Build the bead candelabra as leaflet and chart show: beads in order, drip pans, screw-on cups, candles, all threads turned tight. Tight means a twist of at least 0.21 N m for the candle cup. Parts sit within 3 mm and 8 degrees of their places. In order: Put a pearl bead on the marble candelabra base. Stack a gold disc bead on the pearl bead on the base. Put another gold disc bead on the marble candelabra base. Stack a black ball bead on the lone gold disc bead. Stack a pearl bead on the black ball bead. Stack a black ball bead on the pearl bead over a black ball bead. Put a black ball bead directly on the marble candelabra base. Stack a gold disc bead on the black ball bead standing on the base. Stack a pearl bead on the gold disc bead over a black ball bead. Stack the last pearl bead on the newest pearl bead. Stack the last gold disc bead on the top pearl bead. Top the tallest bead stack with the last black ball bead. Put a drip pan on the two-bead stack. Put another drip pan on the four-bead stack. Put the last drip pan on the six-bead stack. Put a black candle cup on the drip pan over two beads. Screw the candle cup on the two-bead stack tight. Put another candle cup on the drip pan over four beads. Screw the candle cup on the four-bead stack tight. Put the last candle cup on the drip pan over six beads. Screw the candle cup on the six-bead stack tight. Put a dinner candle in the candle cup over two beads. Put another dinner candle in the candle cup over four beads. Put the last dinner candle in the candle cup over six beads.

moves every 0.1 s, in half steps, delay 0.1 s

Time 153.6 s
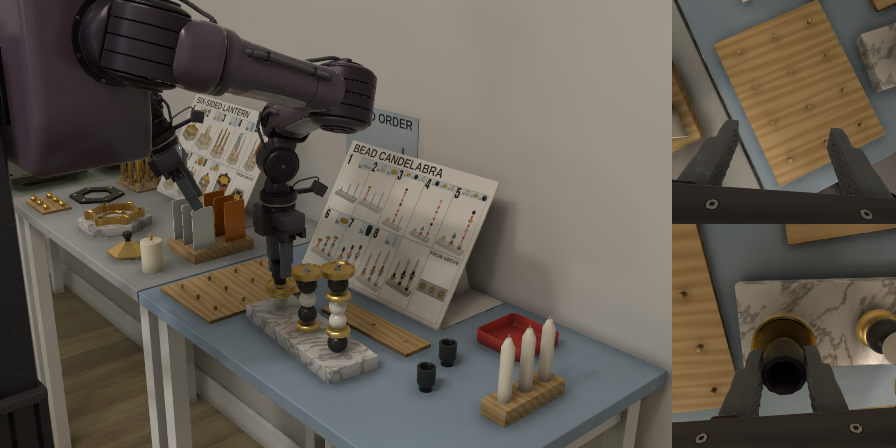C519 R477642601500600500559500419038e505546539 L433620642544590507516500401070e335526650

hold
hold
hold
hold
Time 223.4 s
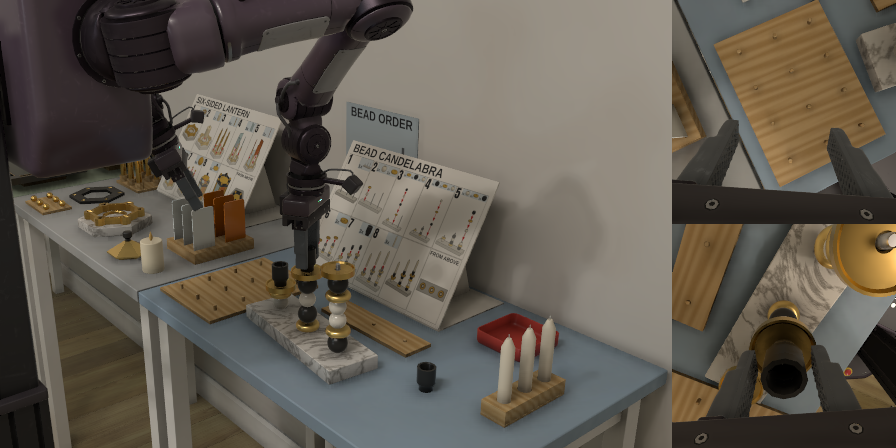C519 R490627580500600499487499401042e513508529 L433620642544590507516500401070e335526650

R500498498500436500500
R499498496500474500500
hold
R502500498
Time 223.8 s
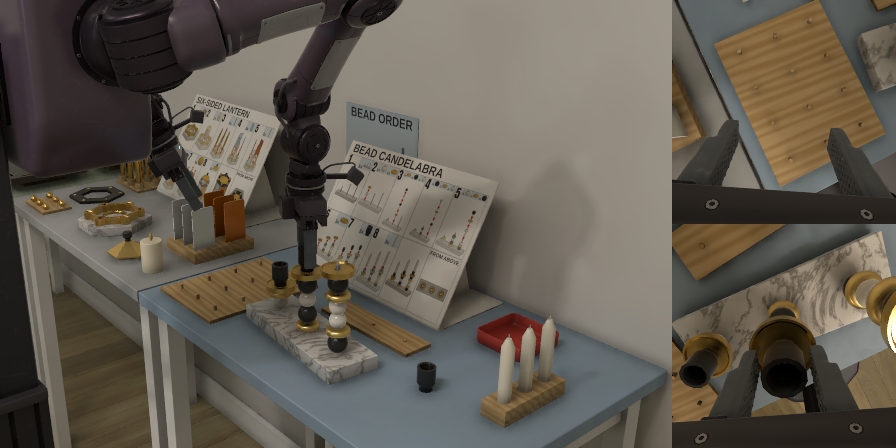C519 R490627580500600499526499404032e512506531 L433620642544590507516500401070e335526650

R502500498500500500500
hold
R501500496500500500490
hold
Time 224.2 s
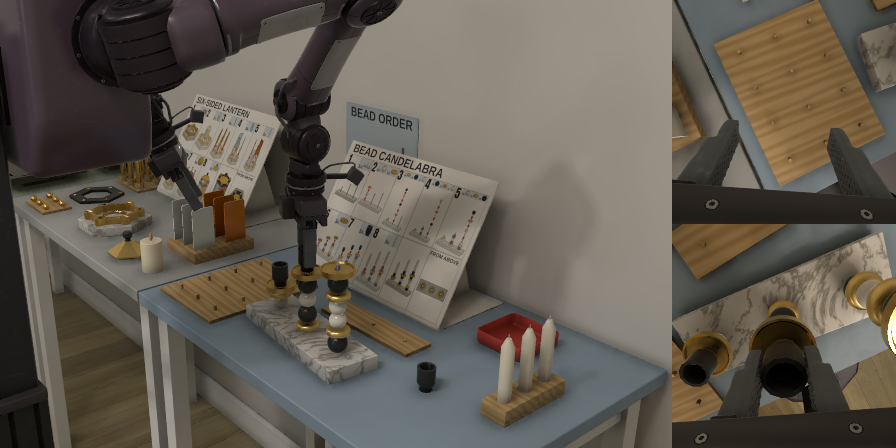C519 R490627580500600500527499404031e512506531 L433620642544590507516500401070e335526650

hold
hold
R502500498500546500500
R502500498500592500500
R501500496500604500500
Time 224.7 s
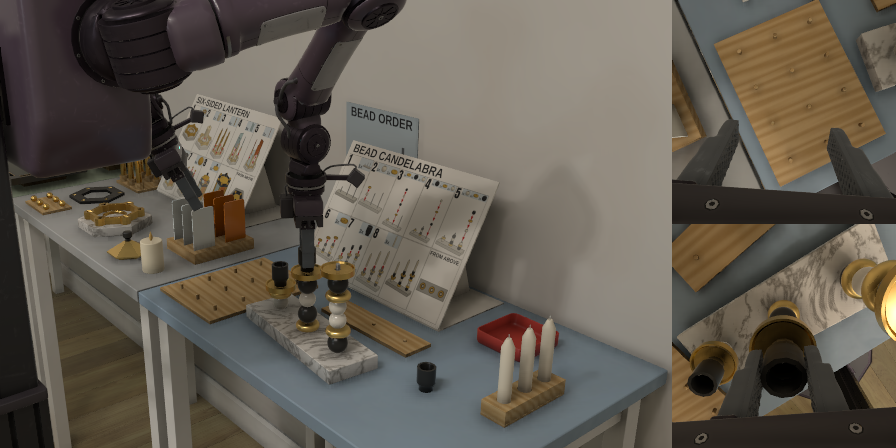C519 R490627580500600500493500400031e513509529 L433620642544590507516500401070e335526650

R501500496500606500500
R501500496500608500500
R501500496500608500500e507526489
R502500498500606500500
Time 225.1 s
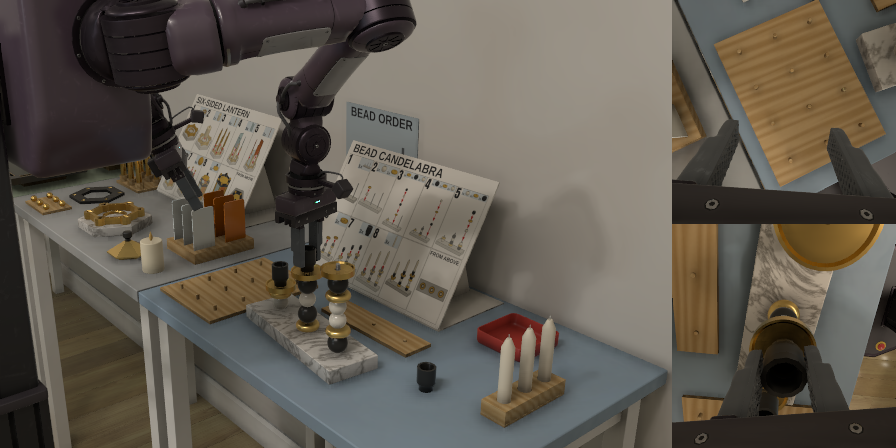C519 R490627580500600500422500437031e516515525 L433620642544590507516500401070e335526650

R502500498500606500500
R502500498500606500500
R501500496500606500500
R501500496500606500500
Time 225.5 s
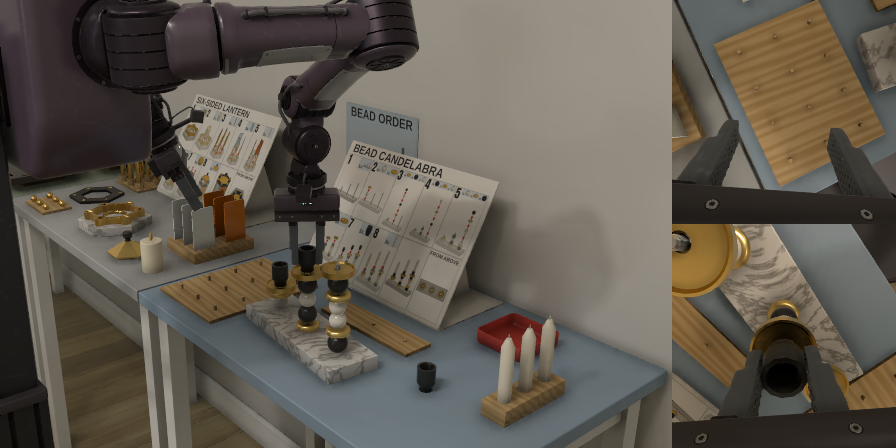C519 R490627580500600500401500514031e517522521 L433620642544590507516500401070e335526650

R502500498500606500500e503526490
R502500498500608500500
R502500498500606500500
R502500498500606500500e501518494
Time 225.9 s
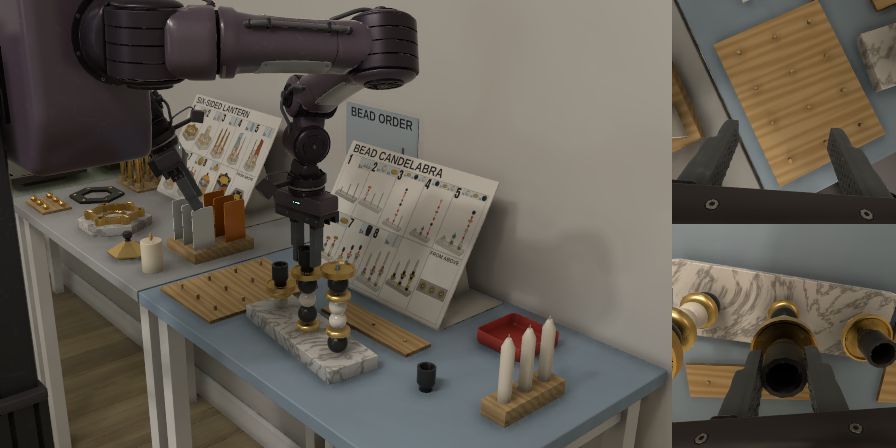C519 R490627580500600500442499582031e518528518 L433620642544590507516500401070e335525650

R502500498500606500500
R502500498500606500500
R502500498500606500500
R502500498500606500500e498518498
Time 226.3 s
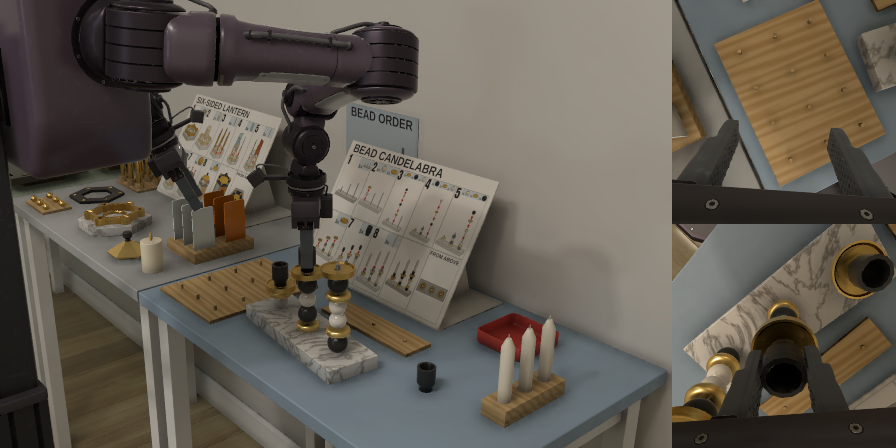C519 R490628580500600501521499598031e518532517 L433620642544590507516500401070e335526650

R502500498500606500500e499496506
R502500498500606500500
R502500498500606500500e500498502
R502500498500606500500e499498506
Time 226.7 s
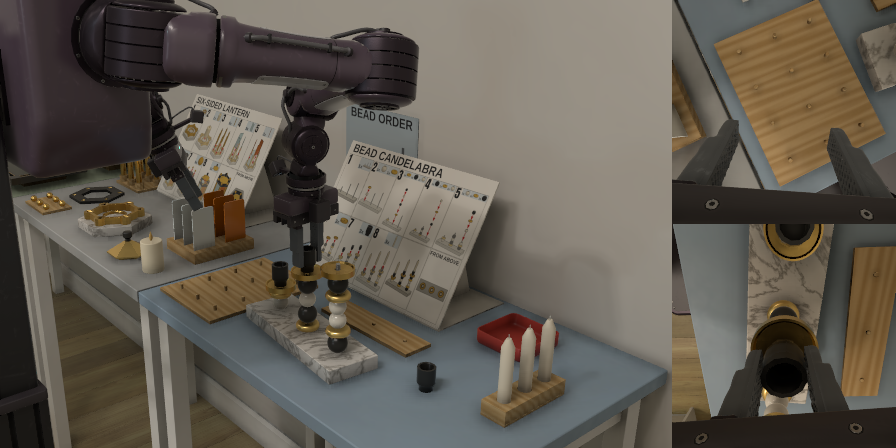C519 R490628580500600500586500552031e518532517 L433620642544590507516500401070e335526650

R502500498500606500500e499496506
R502500498500608500500e499496506
R502500498500608500500
R502500498500606500500e500504500
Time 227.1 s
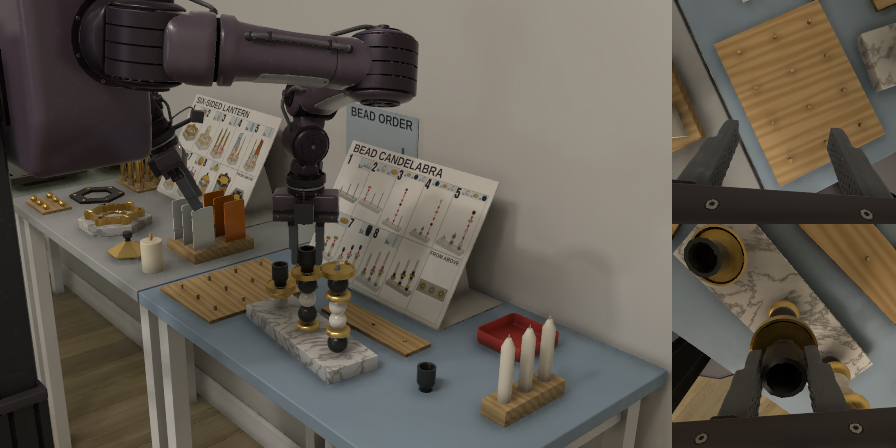C519 R490628580500600500596500472031e517533517 L433620642544590507516500401070e335526650

R502500498500598500511e499496506
R502500498500564500500
R502500498500526500500
R502500498500508500500
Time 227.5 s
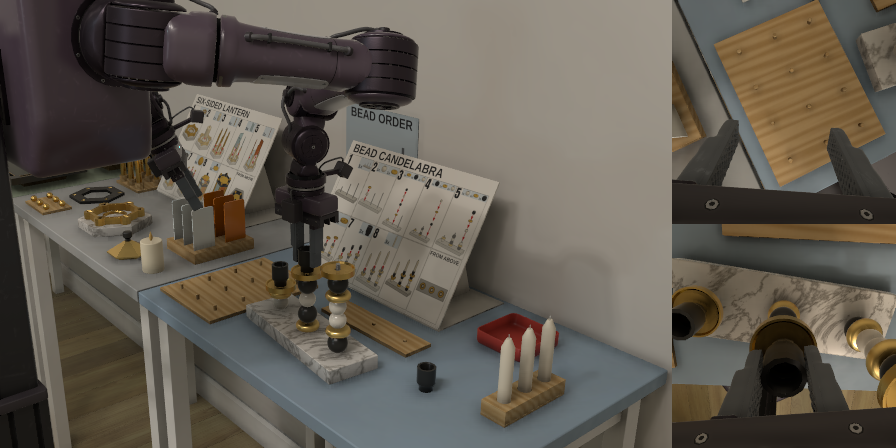C519 R490628580500600500571500430031e517533517 L433620642544590507516500401070e335526650

hold
hold
R498498496500498500500
hold
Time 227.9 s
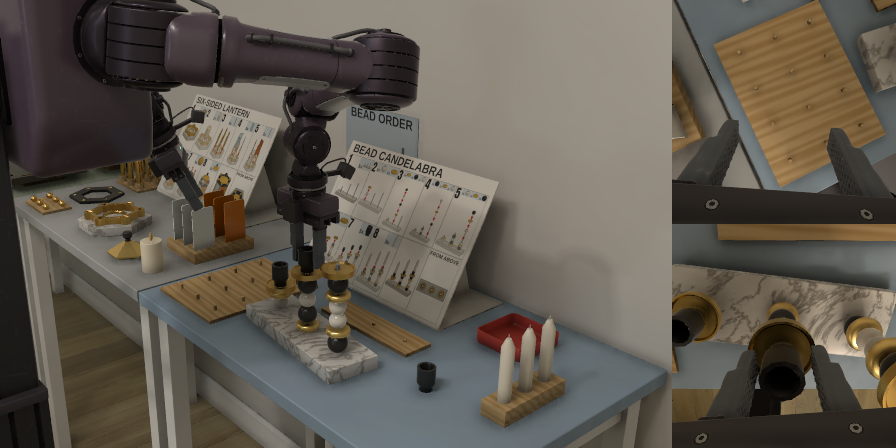C519 R491628580500600500570500429042e517533517 L433620642544590507516500401070e335526650

R498498496
hold
hold
R500500498500454500500
R500500498500408500500e500480512
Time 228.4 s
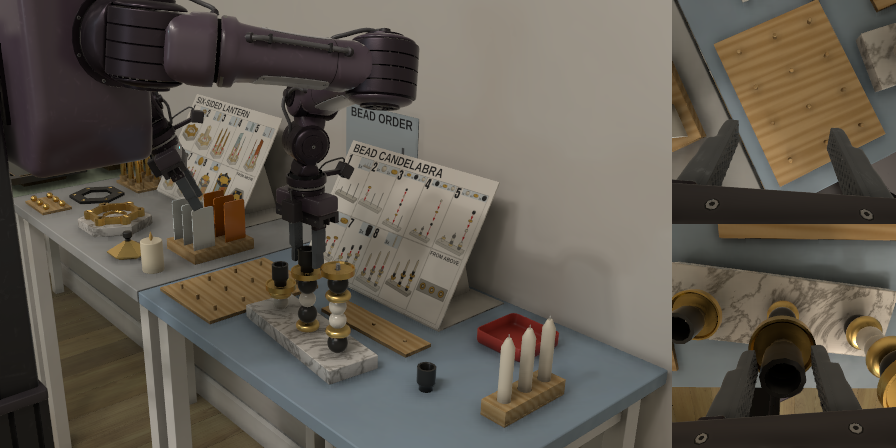C519 R490628580500600500574500433042e517532517 L433620642544590507516500401070e335526650

R500498498500396500500
R500498498502394500500
R499498496500394500500e499474510
R499498496500394500500
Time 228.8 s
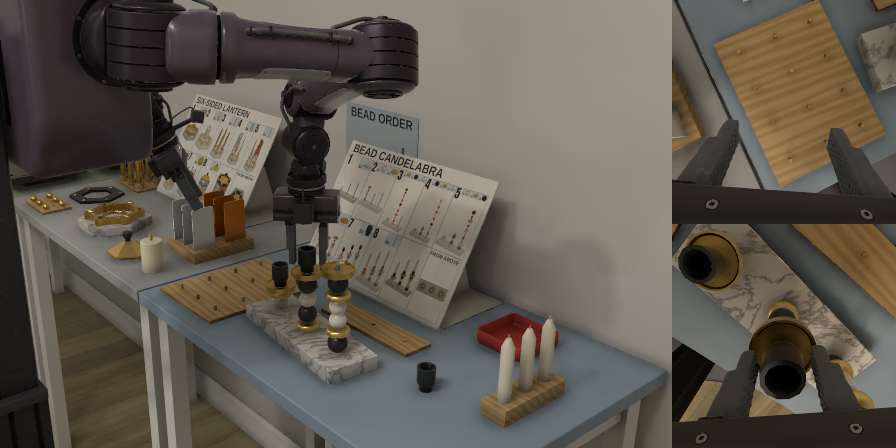C519 R490628580500600500600500507042e518527519 L433620642544590507516500401070e335526650

R500498498500394500500
R499500496500394500500e496474515
R500500498500394500500
R498498498500394500500
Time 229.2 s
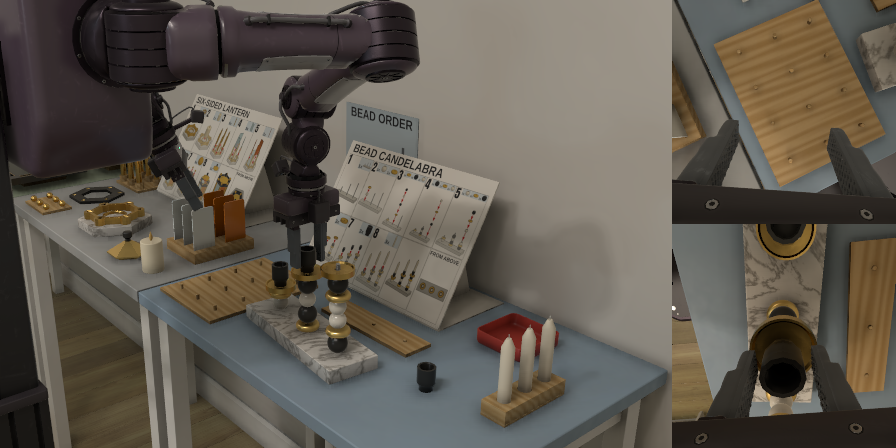C519 R490628580500600500554500584042e517521522 L433620642544590507516500401070e335526650

R499498496502396500500e495474511
R499498496502394500500
R499498496500394500500
R499500496500396500500e489472522
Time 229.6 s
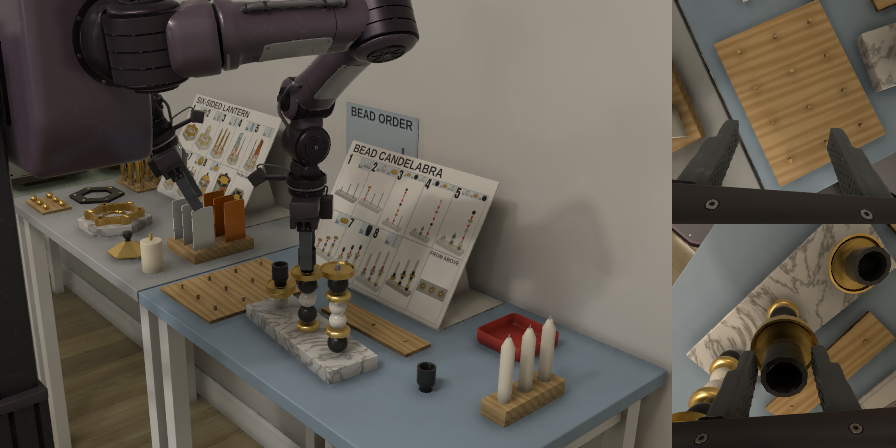C519 R490628580500600501486499599042e516516524 L433620642544590507516500401070e335526650

R500500498500394500500
R500498498500394500500e495490509
R500498498500394500500
R501498496500394500500e500498500
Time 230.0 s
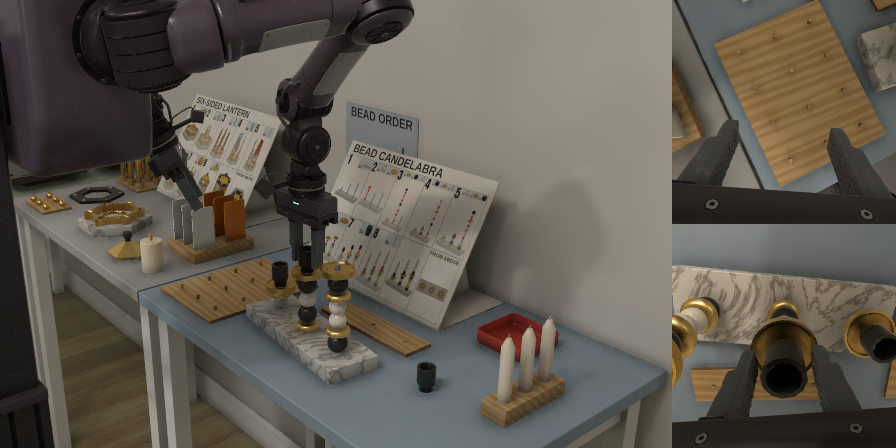C519 R490628580500600500418500558042e514511527 L433620642544590507516500401070e335526650

R499498496500396500500e500504502
R499500496500394502500e502504498
R500500498500394502500e502506498
R499498496500394500500e499500504
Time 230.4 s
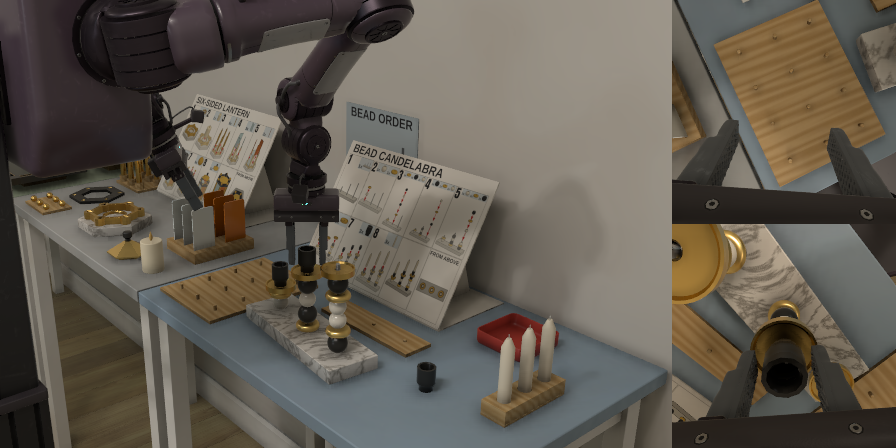C519 R490628580499600500405499470042e514512527 L433620642544590507516500401070e334526650

R499498496502394500500e497498506
R500500498502394500500e497498506
R499500496500396500500e499506504
R499498496500394500500
